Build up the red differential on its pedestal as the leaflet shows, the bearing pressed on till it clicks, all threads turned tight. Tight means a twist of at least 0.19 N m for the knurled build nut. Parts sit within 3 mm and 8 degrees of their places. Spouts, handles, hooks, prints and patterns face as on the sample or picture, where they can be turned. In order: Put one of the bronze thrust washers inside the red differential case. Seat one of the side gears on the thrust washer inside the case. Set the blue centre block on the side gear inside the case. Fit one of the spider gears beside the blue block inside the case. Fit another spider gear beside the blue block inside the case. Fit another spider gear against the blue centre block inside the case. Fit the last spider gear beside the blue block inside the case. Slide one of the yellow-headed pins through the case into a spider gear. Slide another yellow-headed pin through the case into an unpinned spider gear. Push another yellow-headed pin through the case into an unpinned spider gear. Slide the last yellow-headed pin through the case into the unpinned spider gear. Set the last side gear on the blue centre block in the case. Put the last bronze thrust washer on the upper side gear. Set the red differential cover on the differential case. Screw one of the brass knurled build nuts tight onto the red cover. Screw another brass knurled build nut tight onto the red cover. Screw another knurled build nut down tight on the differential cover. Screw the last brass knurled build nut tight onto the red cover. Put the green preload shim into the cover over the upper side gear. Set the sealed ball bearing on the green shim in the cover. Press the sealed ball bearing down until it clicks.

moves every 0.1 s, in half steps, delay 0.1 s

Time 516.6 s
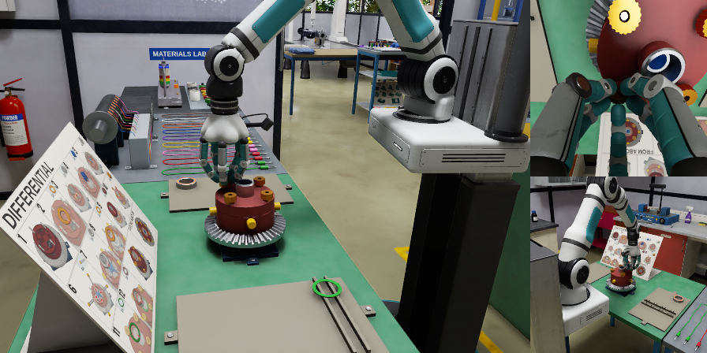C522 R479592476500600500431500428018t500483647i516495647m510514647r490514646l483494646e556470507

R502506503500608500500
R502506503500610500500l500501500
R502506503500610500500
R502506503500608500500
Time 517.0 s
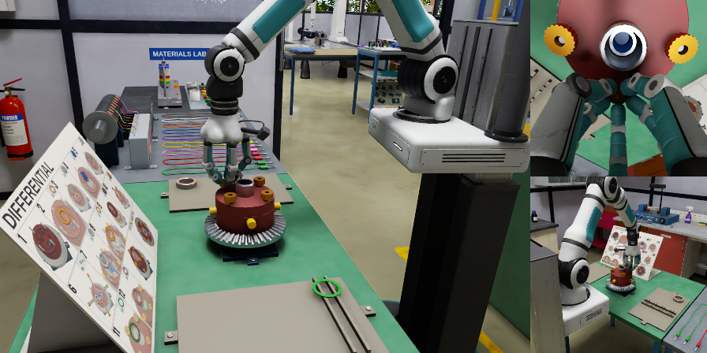C522 R479592476500600500400500497018t500483647i516495647m510514647r489513647l483494646e556470507

R502506503499608498500
R502506503499608498500r500501501
R502506503500608500500
R504506502500608500500m501500500
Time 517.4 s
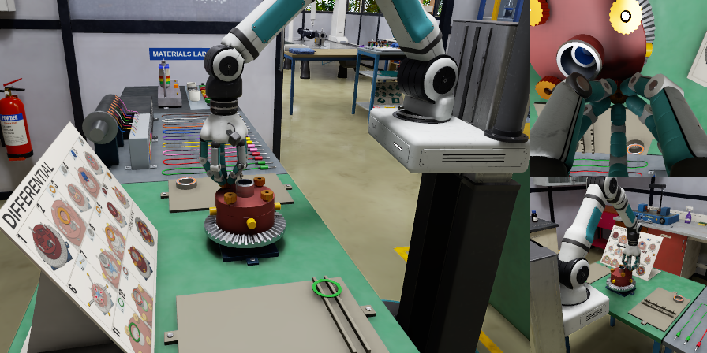C522 R479592476500600500427500568018t500483647i516495647m510514647r490514647l483495646e556470507

R504506502500608500500t500500499
R502506503500610500500l501500501
R502506503500610500500m499501500
R504506502500608500500
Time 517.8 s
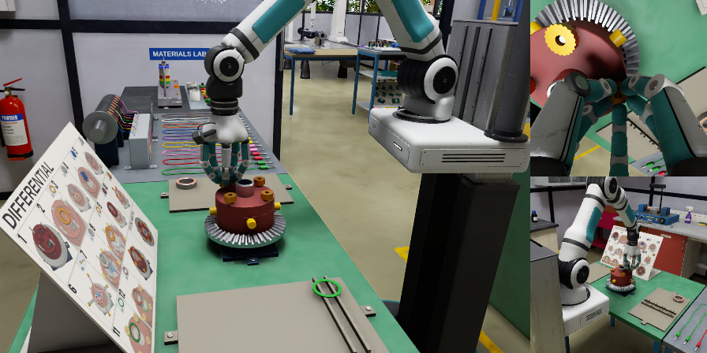C522 R479593477500600500496500600018t500483646i516495647m511513646r491515647l483496647e556470507

R504506502500608500500r497499500l502498500
R503506500500608500500t500500501r497498500
R501506502500608500500
R501504502500590500500m498501500r498497500l502495500
